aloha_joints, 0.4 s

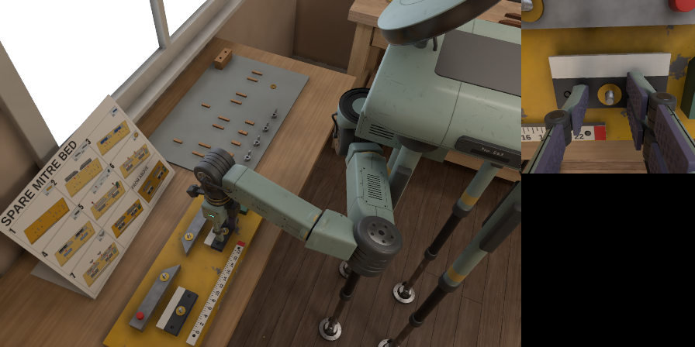R joints -114 98 78 121 77 98 -7, 466 322 53, -2 0 -100, -2 -100 0, 36. Torso joints 596. Base. Camera 160 802 1007, 24 -57 -79, -92 -40 1
[-1.988, 1.708, 1.360, 2.106, 1.344, 1.704, -0.122, 0.30, 0.596, 0.000, 0.000, 0.000]

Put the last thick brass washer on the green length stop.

[-1.927, 1.769, 1.287, 2.135, 1.246, 1.724, -0.235, 0.30, 0.596, 0.000, 0.000, 0.000]
